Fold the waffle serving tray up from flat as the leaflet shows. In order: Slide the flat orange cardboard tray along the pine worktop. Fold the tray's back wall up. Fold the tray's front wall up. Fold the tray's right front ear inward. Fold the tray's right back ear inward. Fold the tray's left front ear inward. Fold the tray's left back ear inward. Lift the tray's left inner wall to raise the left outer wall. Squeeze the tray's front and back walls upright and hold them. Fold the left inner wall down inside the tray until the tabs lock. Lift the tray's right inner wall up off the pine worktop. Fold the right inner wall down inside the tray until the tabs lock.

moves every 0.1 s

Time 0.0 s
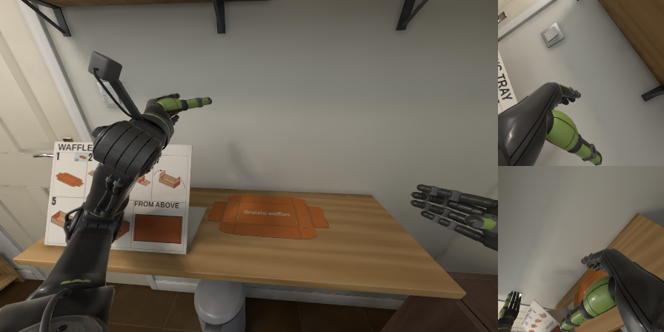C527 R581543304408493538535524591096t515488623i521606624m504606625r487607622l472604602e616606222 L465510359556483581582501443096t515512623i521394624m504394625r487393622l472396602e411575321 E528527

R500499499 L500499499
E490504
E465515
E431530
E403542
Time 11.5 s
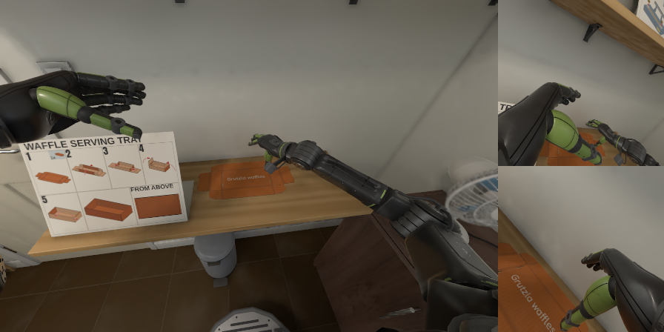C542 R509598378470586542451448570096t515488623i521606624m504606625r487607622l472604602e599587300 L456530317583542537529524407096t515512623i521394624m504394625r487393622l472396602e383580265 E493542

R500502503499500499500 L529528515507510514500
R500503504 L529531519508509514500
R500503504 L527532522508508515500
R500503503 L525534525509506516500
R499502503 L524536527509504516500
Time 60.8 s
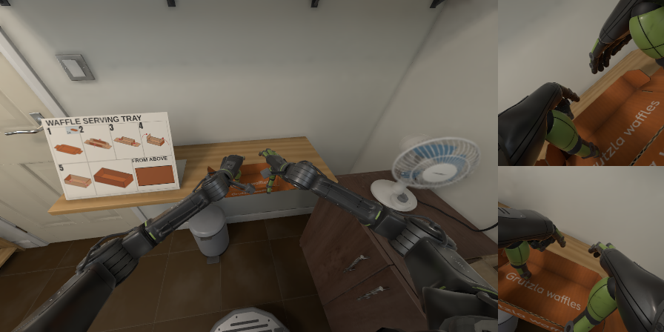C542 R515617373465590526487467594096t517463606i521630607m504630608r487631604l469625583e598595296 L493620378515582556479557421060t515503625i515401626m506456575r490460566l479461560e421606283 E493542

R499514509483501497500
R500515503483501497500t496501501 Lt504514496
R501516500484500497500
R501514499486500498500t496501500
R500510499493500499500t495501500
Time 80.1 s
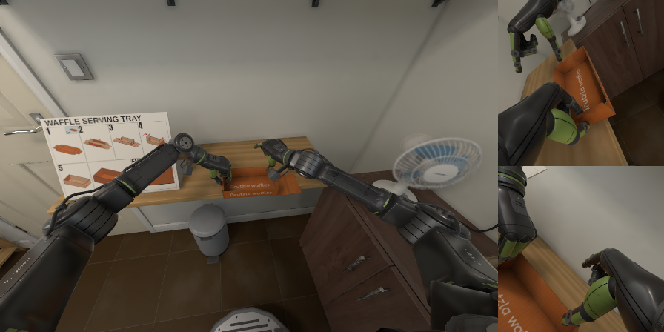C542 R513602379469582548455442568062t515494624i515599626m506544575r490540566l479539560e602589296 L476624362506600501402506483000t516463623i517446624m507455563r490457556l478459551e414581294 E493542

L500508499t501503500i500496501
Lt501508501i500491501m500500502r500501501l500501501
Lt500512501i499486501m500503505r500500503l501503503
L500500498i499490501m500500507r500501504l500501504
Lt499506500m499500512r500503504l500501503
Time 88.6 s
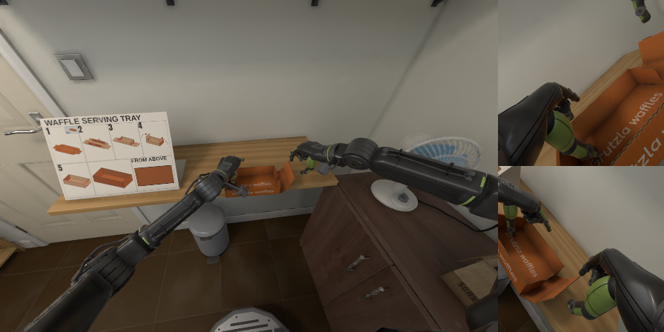C542 R544601368480594529447465577030t515515624i515578626m506544574r490540566l479539559e622560283 L491620375519582554473557423060t514504624i515401625m506456575r490460566l479461559e419609278 E493542

Lt503514496
Lt500513496
Lt503514496
R499499499 Lt500513496
Lt503514496
hold
Lt504514496
Lt503514496
R500500499 Lt499513496
R508509502499503499500 Lt503514496
R516521505497506498500 Lt501513496
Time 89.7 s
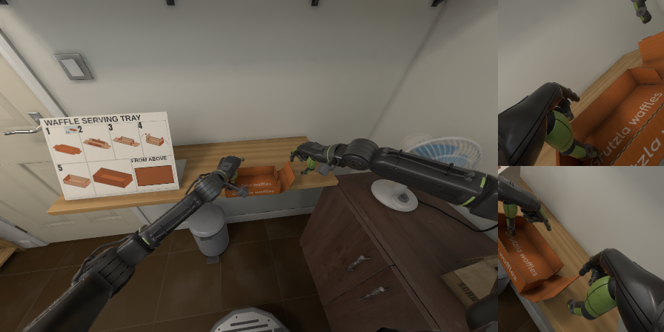C542 R546602368481594528448466578030t515515624i515578626m506544574r490540566l479539559e623560283 L491620375519582554473557423060t513504623i515401625m506456575r490460566l479461559e420609278 E493542

R511529504497505498500 Lt499513496
R499530501498502498500 Lt503514497
R486521499499495499500
R479509499500488500500e493499511 Lt502513496
R477501499501485501500e493496511 Lt503513496
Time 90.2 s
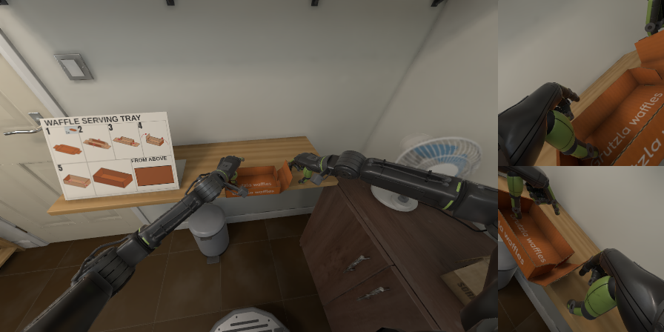C542 R544615369482595524444470577030t515515624i515578626m506544574r490540566l479539559e620563287 L491620375519582554473557423061t514504624i515401625m506456575r490460566l479461559e419609278 E493542

R477500499502484502500e492495512 L498510499t503514496
R478500499502484502500e492498511
R480498500501484502500e491500512 Lt502513496
R480499500500485501500i500501500
R480500499501485501500 Lt503513496
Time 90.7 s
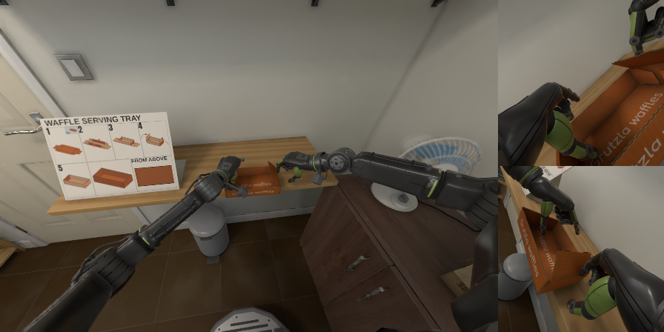C542 R534615369474594521426467558029t515515624i515575625m506544574r490540566l479539559e615563293 L491620375518582554473557423061t513504623i515401625m506456575r490460566l479461559e419609278 E493542

R476501496500486501500 Lt503513497
R478504497500487500500i500504500 Lt499512497
R485502498500492500500 Lt502513496
hold
R499499499 Lt504513496
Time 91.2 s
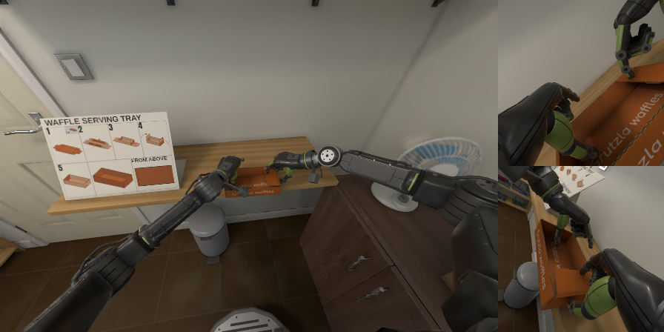C542 R525616368470594516417466544031t515515624i515580625m506544574r490540566l479539559e611567297 L491620375519582554473557422061t514505623i515401625m506456575r490460566l479461559e420609278 E493542

Ri500499500 Lt503513497
Rt500504500i500497500 Lt502513497
R499503499497500494500t500505500i500495500 Lt501512496
R498507500493500487500t500505500i500495500 Lt504513496
R498508501491501484500t500504500i500495500 Lt502513496
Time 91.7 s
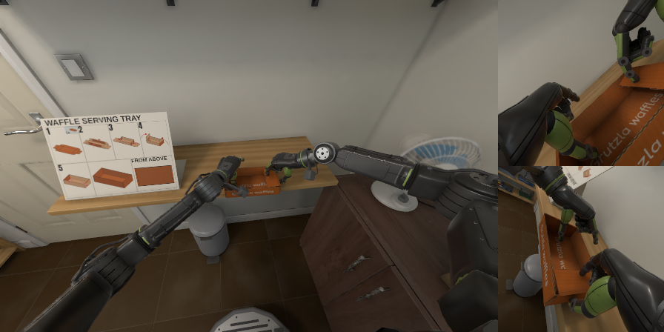C542 R525618368481598510414478546026t515520625i515577625m506544574r490540566l479539559e608565300 L491620375518582554473557423061t513505623i515401625m506456575r490460566l479461559e420609278 E493542

R499508500491501484500t500504500i500495500 Lt504513497
R500507499494500488500t500499500i500495500 Lt501512496
R501505499497500493500t500503499i501495499e493494506 Lt498512496
R502503498t500506499i501493499m500500499r500500498l500500499e498496502 Lt503513496
Rt501508499i501492499m500500498 Lt502513497
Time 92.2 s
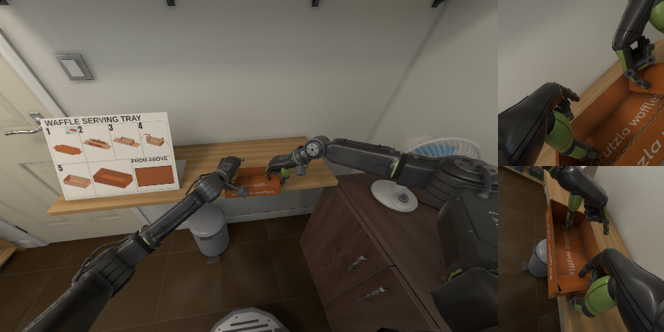C542 R526621367495600503412495548018t515525624i515573625m506544573r490540565l479539559e603561305 L491620375519582554473557423061t513505623i515401625m506456575r490460566l479461559e420609278 E493542

R501500499r500500497l500501498 Lt504513497
Rt500504499i500494499m500500498r500501498
Rt500504499i500494499r500501498 Lt499512496
Rm500500498r500501498l501500498 Lt503513496
Rm500500497r500500497
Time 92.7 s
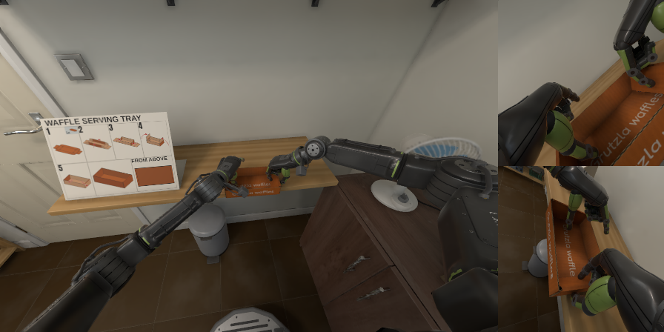C542 R527621367495600503412494548012t515528623i516568625m506543570r490541562l479540556e603561305 L491620375519582554473557423061t513505623i515401625m506456575r490460566l479461559e420609278 E493542

Rt500501500i500499500r500500497l500500498 Lt502513496
Ri500499500 Lt503513496
Rr500501500 Lt504513496
Ri500498500 Lt503513497
Rt500503500
R499499499500500499500t501508498i501492498 Lt501512497
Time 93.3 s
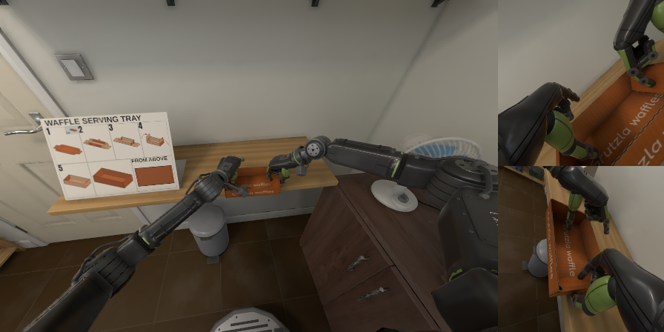C542 R527621367495600503412494548012t515528624i516568625m506543568r490542561l478540555e603561305 L491620375519582554473557423061t514505624i515401625m506456575r490460566l479461559e420609278 E493542

R499500499500500498500t502515496i502486496m500501499r500500499l501501499 Lt504513496
R500500499500500498500t502515496i502485496m500501498r500500498 Lt502513496
R500499498500500498500t502516496i501488497m500501498r500501497l500501498 Lt503513496
R499499498500500497500t502517495i501489497m500500498 Lt504513496
R500499498500500497500t502517494i501487496 Lt503513496
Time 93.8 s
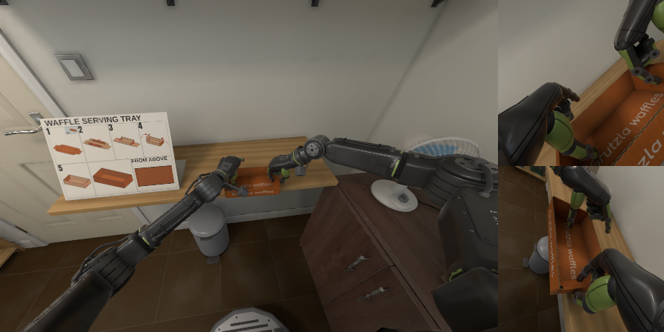C542 R527621367499600503412498548005t514533623i516562624m506544566r490542558l478541553e603560305 L491620375518582554473557423061t514505623i515401625m506456575r490460566l479461559e420609278 E493542

Rt504519494i502484495 Lt501512496
R501500498t504520493i502482494r500500501 Lt503513497
Rt505521492i503481493m500500501l501500501 Lt502513497
Rt505522492i503478492r500499501 Lt499512496
Rt506522491i504477491 Lt503512496
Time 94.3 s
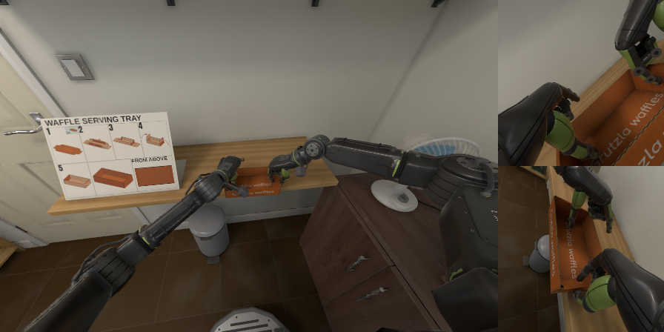C542 R527621367500600503412498547003t514535623i516563625m506544566r490542559l479541553e603559305 L491620375519582554473557423061t514505624i515401625m506456575r490460566l479461559e420609278 E493542

R500500499t506523490i504476490 Lt500512496
Rt506525489i504475489 Lt499512496
Rt506526489i498477490 Lt502513497
R501499499500500503500t507526488i496478490r499500499l500500499 Lt502512497
R504498500499500509500t514527487i504480491 Lt504513497
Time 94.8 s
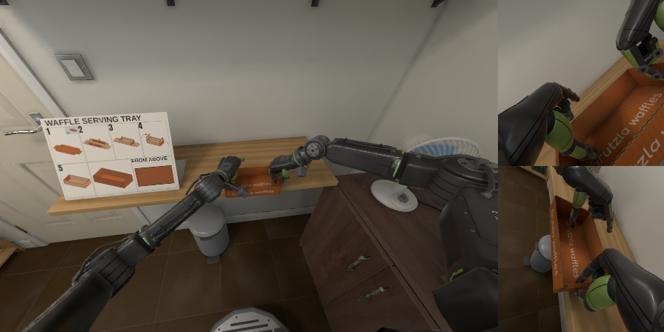C542 R528622366498600503412497547000t511539622i517553622m506544566r490542559l479541553e604560304 L491620375519582554473557423061t513505623i515401625m506456575r490460566l479461559e420609278 E493542

R504497499499500513500t512529486i504481491m500500499 Lt502512496
R503496499499500514500i503480490r500501499 Lt504513496
R502496500499501514500t512529485i505478489m500501498l500500499 Lt503513496
R501496500499501514500t512529484i505476487r500501498 Lt501513497
R501496500499500510500t513530484i505475487 Lt503513496
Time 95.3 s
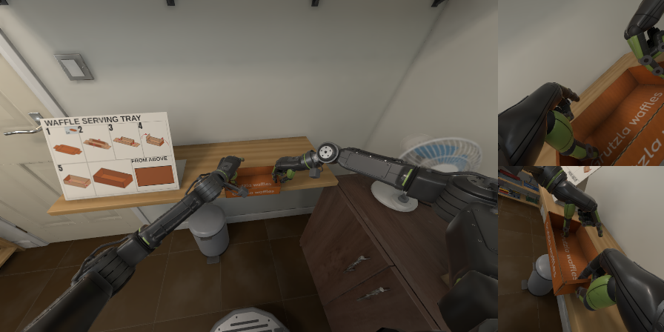C542 R529621366474597500415477548000t511541622i516555623m506545564r490542557l478541552e609568299 L491620375518582554473557423061t514505623i515401625m506456575r490460566l479461559e420609278 E493542

R500497500500500505500t513529485m500500499l500501499 Lt502512496
Rt513527486i504476487 Lt499512496
Rt513525487i504477488 Lt503513497
Rt513522489i503480490 Lt501512497
R497499501500499494500t513521490 Lt503512497
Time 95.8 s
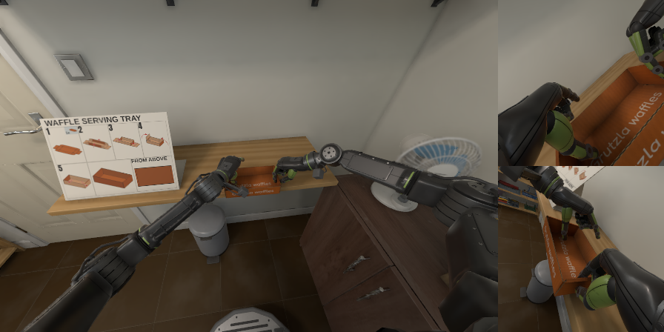C542 R529621366470595500416474548000t512542622i517556624m506545563r490543556l478542551e609569298 L491620375519582554473557423062t513505623i515401625m506456575r490460566l479461559e420609278 E493542

R496500503501498487500i503481491m500500499
R496502503502499483500t514521490i503482492e488478515 Lt499512496
R496503501503500481500i503483492e487477515 Lt503513496
R497505500502500486500
R498508499
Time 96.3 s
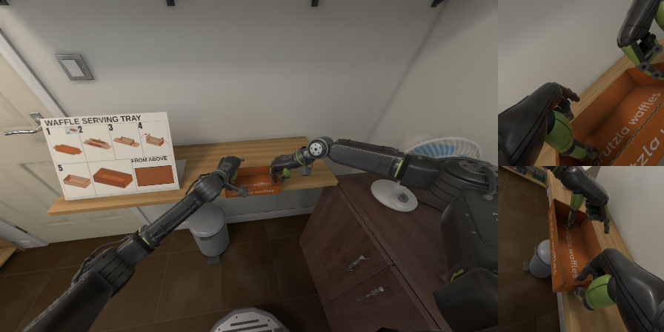C542 R528621367495600503411495545000t514540622i519554623m506545562r490543556l478542551e604560304 L491620375519582554473557423061t513504623i515401625m506456575r490460566l479461559e420609278 E493542

R500509499t513525487i502482491
Rt513528485i502480490
R500508499t514529485 Lt501513497
Rt515530484 Lt499513496
Rt514527487i504482492 Lt503513496
R500509500t507513496i501492497 Lt504513496
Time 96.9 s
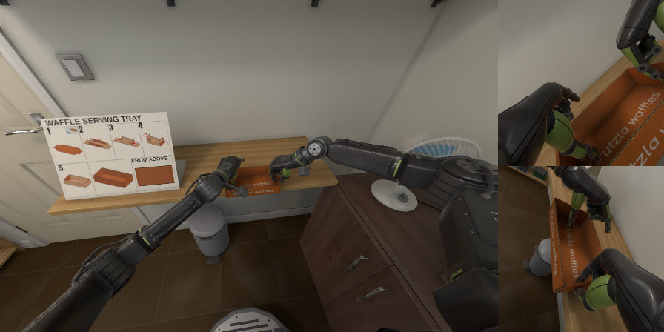C542 R528622367496600503411495545000t513539622i517554623m506545562r490543556l478542551e603561305 L491620375519582554473557423060t513504623i515401625m506456575r490460566l479461559e420609279 E493542

R499510500499500500500t500499500i500501500 Lt500513496
R499511500t500498500i500503500 L498504500t504514497
R499510499t501496500i500505501 L498497500t503513497
R498505498t502489500i499512501m500500502r500498502l500499501 L498490499t504513497
R498504497t503488501i498513502m500499508r500499505l501498505 L499485498t502509497
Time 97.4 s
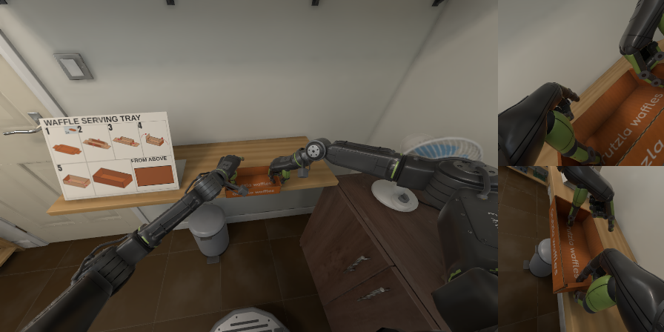C542 R527624367495600503411494545005t512532623i517560624m506545562r490542556l478542551e603561304 L491619375518582554473557422071t516514621i515401625m506456575r490460566l479461559e419608278 E493542

Rt503489501i498508502r500499506l501499503 L499486498t502498501
Rt501496501i499503501m500499512r500499510l501499505 L499493499t501491504
R500504498499500500500m500501510r500499508l501499504 Lt501490504
Rm500501511r500499504
Rt500501500i500501500m499503511l500499502 Lt499497501
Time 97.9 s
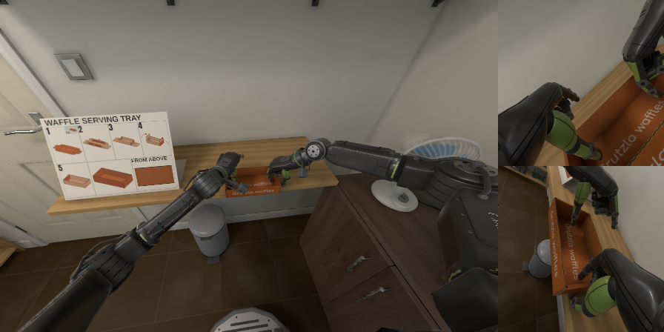C542 R527623367494600503411493546017t514523624i515569625m507543571r490540567l479539558e603561304 L491615375518582554473557422064t518507624i515401625m506456575r490460566l479461559e419607279 E493542

Rm499502510r500500499 Lt497499500
Rm499503510l500500501
Rm500503509 L499499500
hold
hold
R499500500500500501500 L497506503500498500500
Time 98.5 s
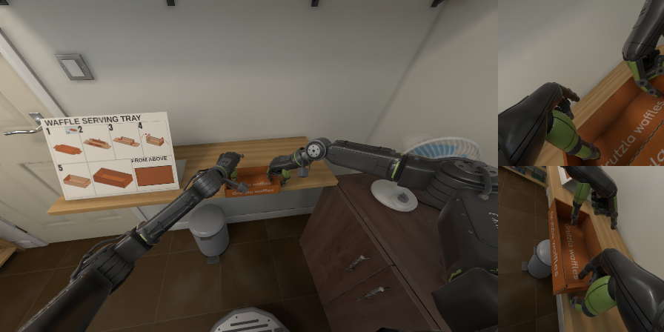C542 R527622368494600504411493546017t515524624i515570625m507542575r490540567l478539559e603561305 L491615375518582554473557423063t515506624i515401625m506456575r490460566l479461559e419607280 E493542

R498494504501499503500m499504508 L495510508500496500500
R496494512501499503500m499503506 L495507513
R496497519m499502503 L496499516
R496498522m500499497 L496495518
R496498522m500498495 L496495519
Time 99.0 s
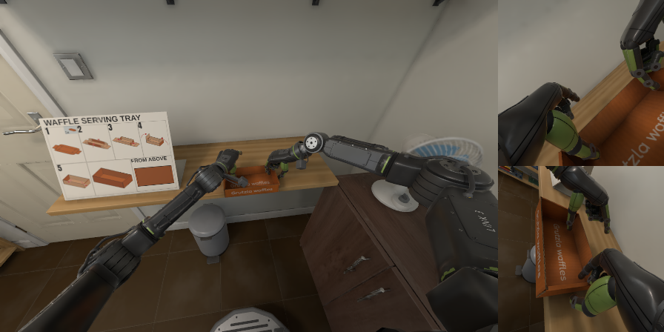C542 R525620376491599505411489545018t515524624i515570625m506546581r490540567l478539559e599563306 L489617383516582555476557421063t515506624i515401625m506456575r490460566l479461559e422606281 E493542

R496498521m500498495 L496496519e505487512
R497499520m500499497 L496498519e506488512
R497499520m500499498 L496498519e507489511
R496499519m500499498 L497499518500499499500e508490511
R497498514m500500498 L497498515
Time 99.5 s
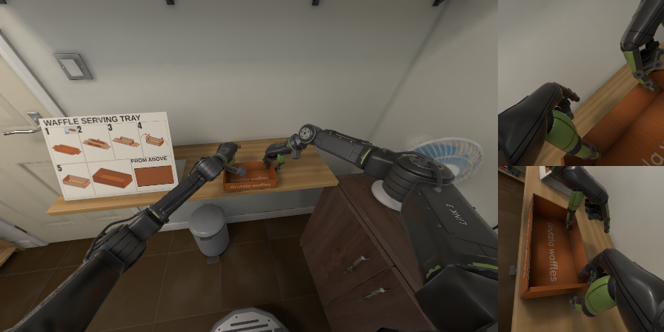C542 R524620387491599505411489545017t515524624i515569625m506544576r490540567l478539559e589565312 L487617394516582555476557421063t515506624i515401625m506456575r490460566l479461559e426600287 E493542

R498498509m500500498 L498499510
R499498504 L498498504
R499499500 L499498500
hold
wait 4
R499498499 L500499498
